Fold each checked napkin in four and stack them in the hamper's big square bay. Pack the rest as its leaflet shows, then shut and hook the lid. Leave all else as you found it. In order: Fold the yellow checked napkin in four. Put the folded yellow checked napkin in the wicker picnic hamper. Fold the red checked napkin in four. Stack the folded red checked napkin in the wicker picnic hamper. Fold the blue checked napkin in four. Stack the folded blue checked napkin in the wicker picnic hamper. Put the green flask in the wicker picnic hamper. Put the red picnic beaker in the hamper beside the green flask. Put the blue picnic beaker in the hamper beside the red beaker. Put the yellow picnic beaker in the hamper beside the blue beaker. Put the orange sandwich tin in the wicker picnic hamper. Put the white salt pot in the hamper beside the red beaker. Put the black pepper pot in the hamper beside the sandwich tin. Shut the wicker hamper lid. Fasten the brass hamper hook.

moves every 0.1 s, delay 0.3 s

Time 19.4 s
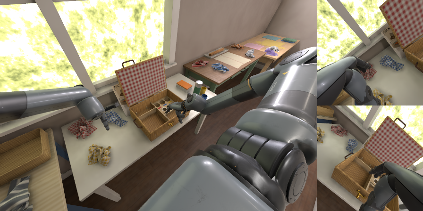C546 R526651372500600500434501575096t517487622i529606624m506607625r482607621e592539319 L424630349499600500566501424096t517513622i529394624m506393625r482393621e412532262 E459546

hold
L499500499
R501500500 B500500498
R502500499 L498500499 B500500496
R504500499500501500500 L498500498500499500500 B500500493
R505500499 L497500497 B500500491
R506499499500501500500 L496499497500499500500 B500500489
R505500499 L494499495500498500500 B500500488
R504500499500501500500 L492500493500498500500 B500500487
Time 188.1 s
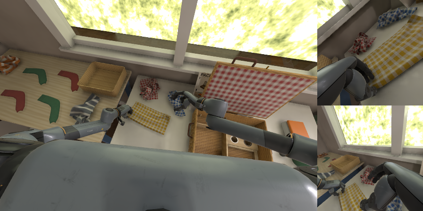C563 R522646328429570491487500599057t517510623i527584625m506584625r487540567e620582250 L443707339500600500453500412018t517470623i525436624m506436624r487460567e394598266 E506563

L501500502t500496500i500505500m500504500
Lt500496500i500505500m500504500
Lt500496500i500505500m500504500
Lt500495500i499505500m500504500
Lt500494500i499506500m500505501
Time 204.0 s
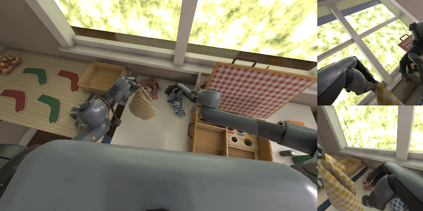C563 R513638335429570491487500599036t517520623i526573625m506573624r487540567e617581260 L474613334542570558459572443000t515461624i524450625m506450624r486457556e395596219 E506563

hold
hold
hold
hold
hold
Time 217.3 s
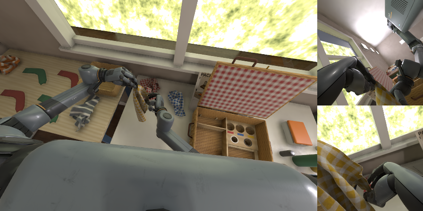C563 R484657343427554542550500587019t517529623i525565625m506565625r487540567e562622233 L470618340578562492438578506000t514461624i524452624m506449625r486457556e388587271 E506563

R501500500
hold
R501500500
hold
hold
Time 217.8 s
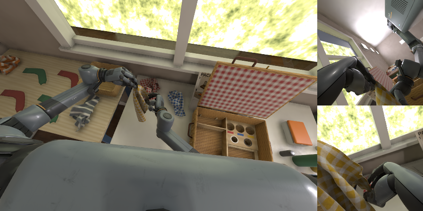C563 R484657343427554542550500587019t517529623i525565625m506565625r487540567e562622233 L470618340578562492438578506000t514461624i524452624m506449625r486457556e388587271 E506563

hold
hold
hold
hold
hold
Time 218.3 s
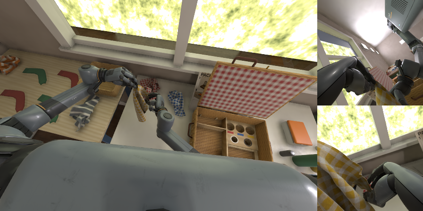C563 R484657343427554542550500587019t517529623i525565625m506565625r487540567e562622233 L470618340578562492438578506000t514461624i524452624m506449625r486457556e388587271 E506563

hold
R499500501t500504500i500495500m500495500
R497499502t500504499i500498499m500497499r500500499
Rt501515496i499493498m500493497r500500497
Rt500500501i500499500m500499500r500499500
Rt501507498i500495499m500496499r500500499
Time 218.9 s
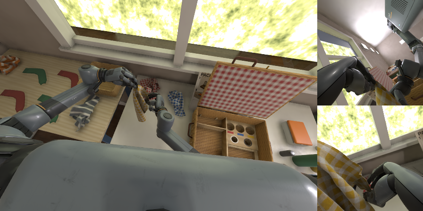C563 R484657343427554542550500587018t517530623i525564625m506564625r487540567e562622233 L470618340578562492438578506000t514461624i524452624m506449625r486457556e388587271 E506563

Rt499494502i500502501m500501501r500500502
Rt500502500i500499500m500499500r500501500
Rt501509497i500497499m500496498r500500498
Rt500497501i500500501m500501501r500500501
Rr500500501
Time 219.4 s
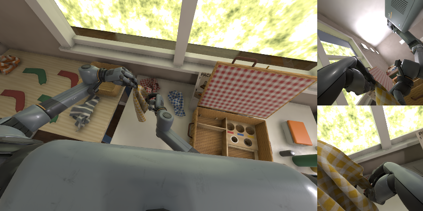C563 R484656343427554542550500587004t517538622i525559624m506558623r487540566e562622234 L470618340578562492438578506000t514461624i524452624m506449625r486457556e388587271 E506563

Rt499494502m500502502
Rt500501500i500499500m500499500
Rt501510497i500495498m500495498r500500498
Rt500503500i500495500m500496500r500500501
Rt500502501i500496500m500496501r500500501
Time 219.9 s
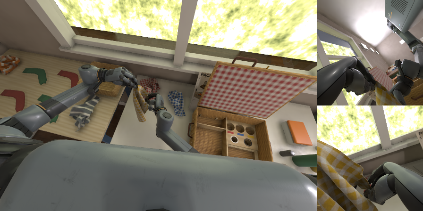C563 R484656343427554542550500587009t517535623i525560625m506559625r487540566e562622234 L470618340578562492438578506000t514461624i524452624m506449625r486457556e388587271 E506563

Ri500496501m500497501
Rt500503501i499494500m500495500
Rt500505500i499494499m500494499
Rt500507499i499493498m500494499
Rt501510497i499493498m500495498
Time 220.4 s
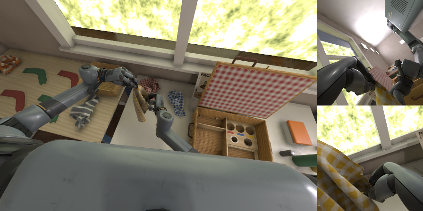C563 R484656343427554542550500587000t517539624i524555625m506554625r487540567e562622234 L470618340578562492438578506000t514461624i524452624m506449625r486457556e388587271 E506563

Rt502524491i499487495m500489494r500500497
Rt505535483i498480491m500484490
Rt505538480i498478490m500482489r500500497
Rr500500497
Rt507531483m500487492r500500497
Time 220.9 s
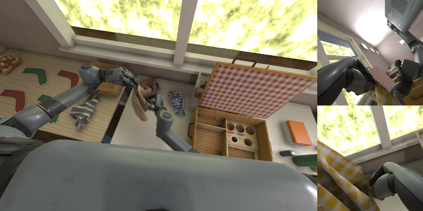C563 R484656343427554542550500587000t517539625i524553626m506551626r487541566e562622234 L470618340578562492438578506000t514461624i524452624m506449625r486457556e388587271 E506563

Rr500500497
Rr500500497
hold
Rr500501497
hold
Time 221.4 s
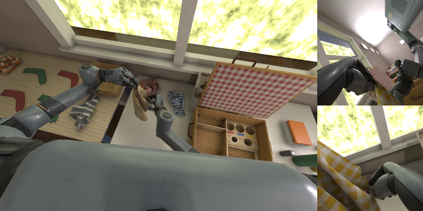C563 R484656343427554542550500587000t515545623i524552625m506546623r487541561e562622234 L470618340578562492438578506000t514461624i524452624m506449625r486457556e388587271 E506563

hold
Rr500501499
hold
Rr500501499
hold
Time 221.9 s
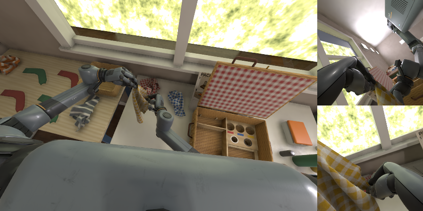C563 R484656343427554542550500587000t515545623i524552625m506546623r487542558e562622234 L470618340578562492438578506000t514461624i524452624m506449625r486457556e388587271 E506563

hold
hold
hold
hold
hold
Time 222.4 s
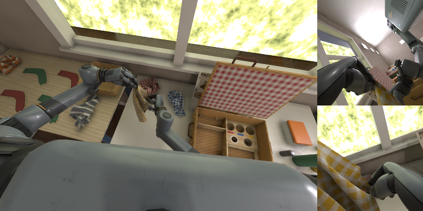C563 R484656343427554542550500587000t515545623i524552625m506546623r486543556e562622234 L470618340578562492438578506000t514461624i524452624m506449625r486457556e388587271 E506563

hold
hold
hold
hold
hold
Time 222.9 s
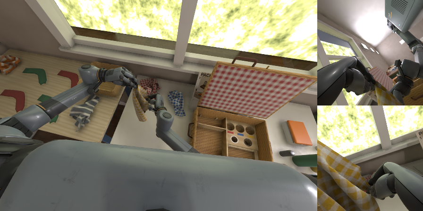C563 R484656343427554542550500587000t515545623i524552625m506546623r486543556e562622234 L470618340578562492438578506000t514461624i524452624m506449625r486457556e388587271 E506563

hold
hold
hold
hold
hold
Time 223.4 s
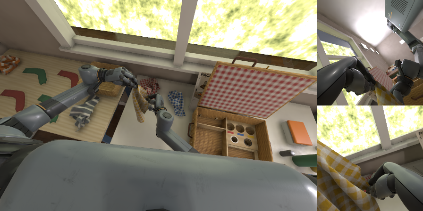C563 R484656343427554542550500587000t515545623i524552625m506546623r486543556e562622234 L470618340578562492438578506000t514461624i524452624m506449625r486457556e388587271 E506563

hold
hold
hold
hold
hold
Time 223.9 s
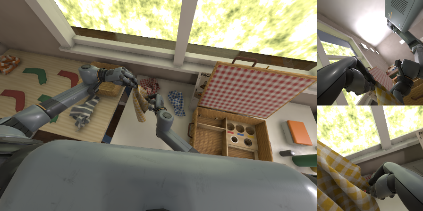C563 R484656343427554542550500587000t515545623i524552625m506546623r486543556e562622234 L470618340578562492438578506000t514461624i524452624m506449625r486457556e388587271 E506563

hold
hold
hold
hold
hold
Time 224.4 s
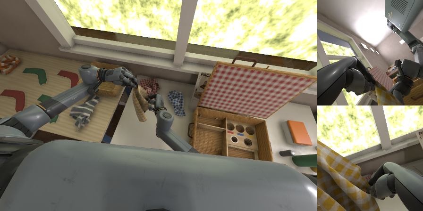C563 R484656343427554542550500587000t515545623i524552625m506546623r486543556e562622234 L470618340578562492438578506000t514461624i524452624m506449625r486457556e388587271 E506563

hold
hold
hold
hold
hold
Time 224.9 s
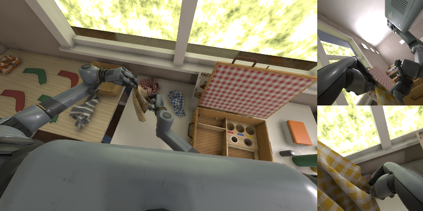C563 R484656343427554542550500587000t515545623i524552625m506546623r486543556e562622234 L470618340578562492438578506000t514461624i524452624m506449625r486457556e388587271 E506563

hold
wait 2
R512484497500496499500 L496501500
R523468494499491498500e547492508 L491503500
R524463492499489498500e557487516 L490505499
R521465493499489498500 L492506499
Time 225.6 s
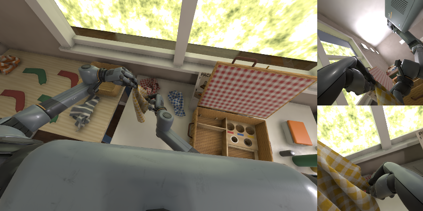C563 R484656343427554542550500587000t515545623i524552625m506546623r486543556e562622234 L470618340578562492438578506000t514461624i524452624m506449625r486457556e388587271 E506563

R514466494499489498500 L492507500
R507467495499488498500 L491508500
R502468496499488498500 L491510500498499503500
R499468496499487498500e531473531 L492511499495498507500
R498468496500487498500e529470533 L494513499494498509500
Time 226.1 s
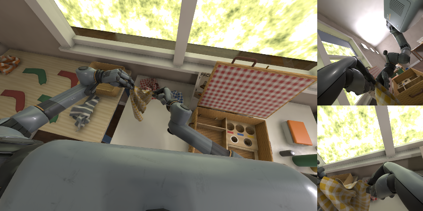C563 R494638339423557527533500594000t515545623i524552625m506547623r486543556e587615241 L465621340578562492438578506000t514461624i524452624m506449625r486457556e387587270 E506563

R498470496500487498500 L495514499494498509500
R498475497500487498500 L496513500494498509500
R497480498500488498500 L496510500495498508500t505476491i499509496
R498486499500492498500 L497507500496498506500t504485494i500503498m500504496r500501502
R499490499 L498504499t503501498i501488502m500492499r500501505
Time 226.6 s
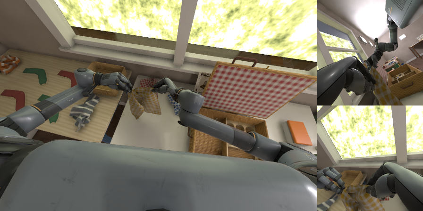C563 R494621336421560508510500600000t515546622i524552625m506547623r486543556e604600257 L461628340570570488429571498000t514461624i524452624m506449625r486457556e386585270 E506563

R500493499 L498503499499499502500t503512499i502483500m500485499r500502509
R500494499 L498502499t502516501i501485501m500487500r500501508
R499496499 L499501500499500501500i501490499m500490500
R499496499 L499501500499500501500r500500502
R498496500 L500501500499499501500t500502500
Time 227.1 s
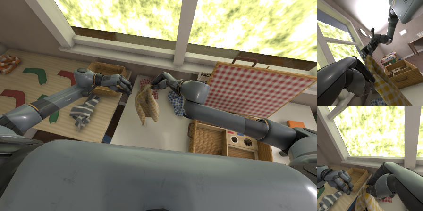C563 R493614334422563498497500600000t515546622i524552625m506547623r486543556e608591265 L460632339564576486423563491003t516462623i524442625m506441624r487459561e385583270 E506563

R498497500 L500502500499499501500i500499500
R499496499 L499502499499500501500
R499495499 L499502499498499502500t500503500i500497500m500498500
R499495499 L498503500494495502500
R498495499 L498504500490492503500
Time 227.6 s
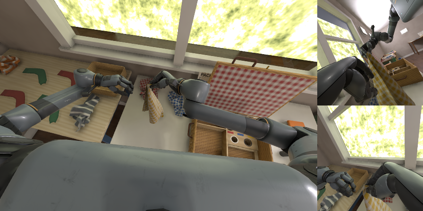C563 R492612334422562498498500600000t515546622i524552625m506547623r486543556e608591265 L459633339563576485422562490025t517474624i525433624m506432624r487460566e385582270 E506563

R498494499 L497505499488490503500
R498493499 L496506499488489503500
R498494499 L496507498488489503500
R498494498 L496507498489490503500
R498493499 L495508498489490503500
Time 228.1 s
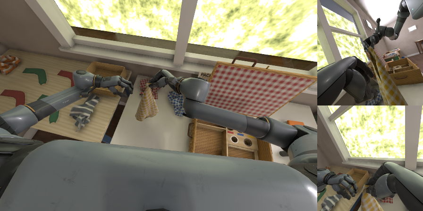C563 R491609334422562498498500600000t515546622i524552625m506547623r486543556e608591266 L458635339561577481421556473030t517477624i526430624m506430624r487460566e383581269 E506563

R498493499 L495509498488490503500
R498493499 L494510498488490503500
R498493499 L494510498489490503500
R498493499 L493510498489489503500
R498493499 L493511497488489503500
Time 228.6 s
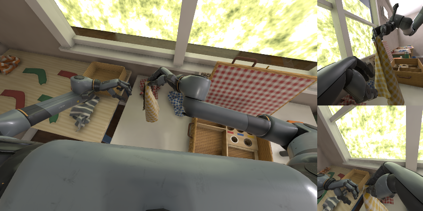C563 R490606333422562498498500600000t515546622i524552625m506547623r486543556e608590268 L456639338561576476426544449030t517477624i526430624m506430624r487460566e381578265 E506563

R498492499e501495505 L492512496488490504500
R498492499 L492513497488490503500
R498493499 L492514497489490503500
R498492499 L491514497489490504500
R497491499 L491514496488490503500
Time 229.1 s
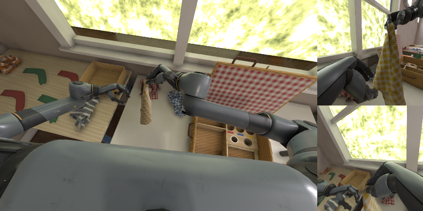C563 R489602333422562498498500600000t515546622i524552625m506547623r486543556e607589270 L451645337562573471437523425030t517477624i526430624m506430624r487460566e379575263 E506563

R497492499 L492513496489490503500
L495508498494494502500
R500499499 L498503500498498501500
L500501500
hold
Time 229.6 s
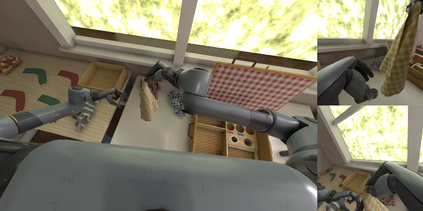C563 R488598332422562498498500600000t515546622i524552625m506547623r486543556e607588272 L447653335564570467453502412030t517477624i526430624m506430624r487460566e378573262 E506563

hold
hold
hold
L500499499
hold
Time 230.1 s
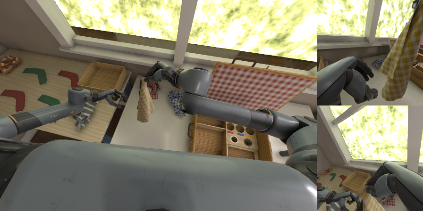C563 R488597332422562498498500600000t515546622i524552625m506547623r486543556e607588272 L446654335564570467454500411030t517477624i526430624m506430624r487460566e378573262 E506563

hold
L500500500
hold
hold
hold
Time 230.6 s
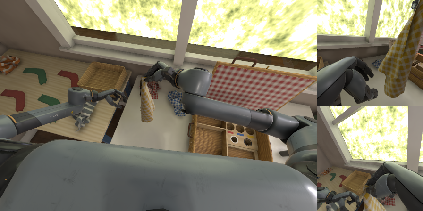C563 R488598332422562498498500600000t515546622i524552625m506547623r486543556e607588272 L446653334564570467454500411030t517477624i526430624m506430624r487460566e378572262 E506563

hold
hold
hold
hold
hold
